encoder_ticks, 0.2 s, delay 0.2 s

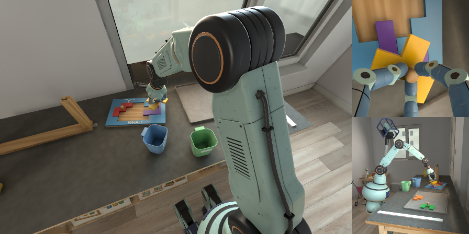R joints -4 22 96 0 29 61, 580 41 103, 36 3 -93, 51 -84 17, 12, tips 0 -13 146, 12 8 146, -13 8 146. Torso joints 152. Base. Camera 50 177 636, 56 -27 -79, -44 -90 0
2006,2300,3144,2048,2377,2737,12,0,-13,146,12,8,146,-13,8,146,152,0,0,2048

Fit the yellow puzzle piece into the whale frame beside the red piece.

1949,2423,2925,2152,2506,2459,0,0,-2,141,0,0,139,2,-1,138,152,0,0,2048
